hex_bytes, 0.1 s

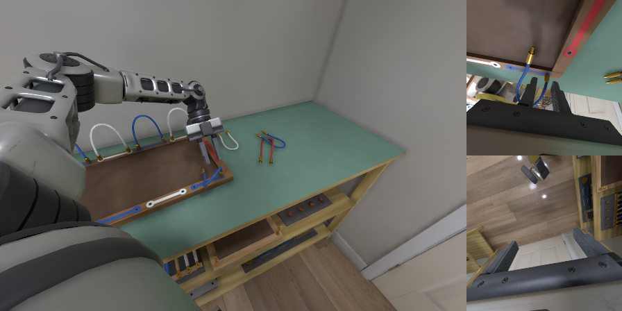R 388 244 -40, 0 100 0, -34 0 94, 110. L -65 379 416, 28 81 -51, 89 -3 45, 29. Base. Head 35 41. Camera 1298, 0 66 75, 100 0 0

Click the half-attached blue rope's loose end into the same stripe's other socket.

8008008008008008000007F87E47E67F88DC821BDA800800800800800
